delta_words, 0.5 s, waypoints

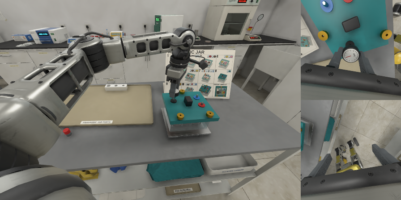R 361 95 40, 0 100 0, 68 0 -73, 110. L 105 282 415, -1 100 0, -48 -1 -88, 42. Base. Camera 454, 0 62 78, 100 0 0

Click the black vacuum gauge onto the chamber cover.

R right 0 L right 3 down 7 away 2 tipaway 0 close 10 B500500500
